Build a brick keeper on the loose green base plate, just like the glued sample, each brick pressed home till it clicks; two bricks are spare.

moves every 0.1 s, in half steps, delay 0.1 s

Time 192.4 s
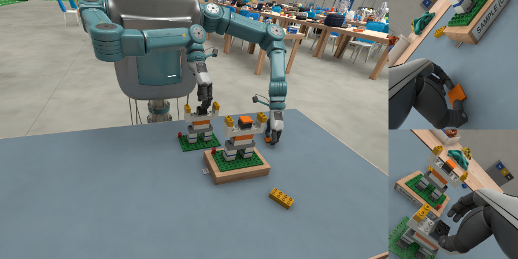C535 R513585415500600500525500403040t514519624i524574625m506574625e440537409 L590632421500600500500500600015t517475607i518433608m506456568e595544505

R499498497t501497500i500503500m500503500 L500500500m500500497
R498490490t501492500i500508500m500508500 L500490500
R496480481t501487500i500513500m500514500 L498476499m500500497
R492466468t500483500i500517500m500517500e483470488 L494456499500496500500
R489454456e478450486 L486440498500494500500
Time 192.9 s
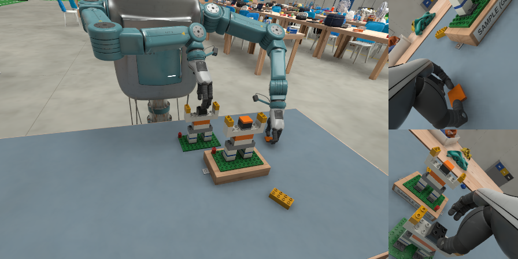C535 R513582412500600500525500403059t515510624i524584626m506584625e438534408 L590629421500600500499500600015t517475607i518433609m506456565e595542507

R487442446e472446485 L469422497500492500500m500499498
R486434439e471454487 L449414497500490500500
R484430434e470462489 L433414494500490500500
R484432432e471464491 L424420494500490500500
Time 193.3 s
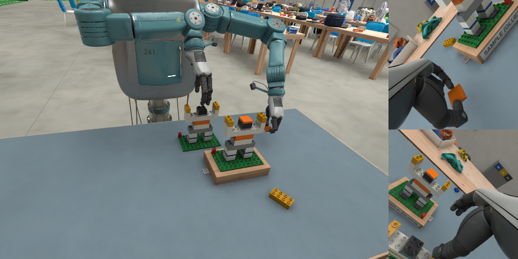C535 R510569400500600500525500403079t515500624i524594626m506594625e432524405 L582612420500600500493500600016t517475607i518433609m506455562e596537510

R486442439 L416428493500490500500
R489454451 L411434493502490501500
R493470466 L407440492502490501500
R495484476 L405444493500490500500
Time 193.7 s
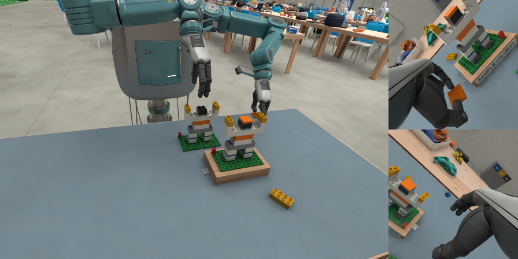C535 R508559389500600500525500403080t515500624i524594626m506594625e429520404 L566598419500600500486500599016t517475607i518433609m506455562e596537507

R497494488 L400450493500490500500e491510426
L398454492502490501500e483510409
L397460491502490501500e472512396
L394466492500490500500e460514388
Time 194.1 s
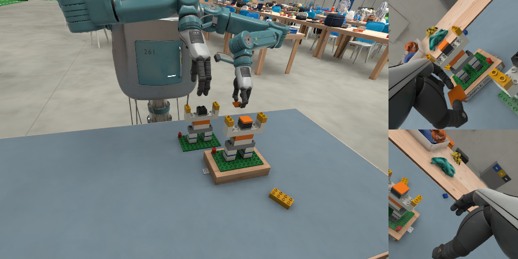C535 R507557386500600500525500403080t515500624i524594626m506594625e428519404 L542586417500600500477500597016t517475607i518433609m506455562e592540486

L392474491500490500500e445514382
L394484492500490500500e435514386
L415508495502492501500
L441526496500494500500
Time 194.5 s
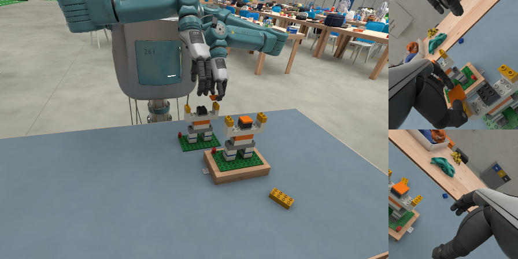C535 R507557386500600500525500403080t515500624i524594626m506594625e428519404 L522581415500600500471500596016t517475607i518433609m506455562e583542468

L470532498500496500500
L489526500
L500516500
L500508500
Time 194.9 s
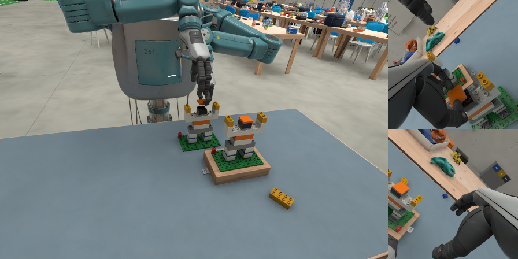C535 R507557386500600500525500403080t515500624i524594626m506594625e428519404 L514587415500600500468500595016t517475607i518433609m506455562e576547460

L500504500
hold
hold
L503506499500502500500
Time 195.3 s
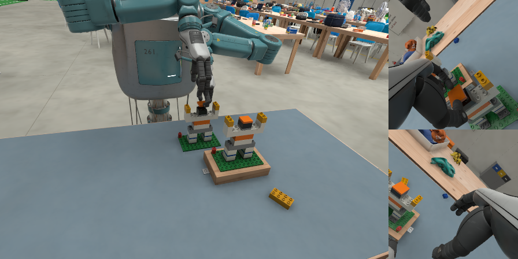C535 R507557386500600500525500403080t515500624i524594626m506594625e428519404 L514588415500600500468500595016t517475607i518433609m506455562e576547461

L503512499t501489496i501513493
L503512499500502500500
L501510498
L500508500
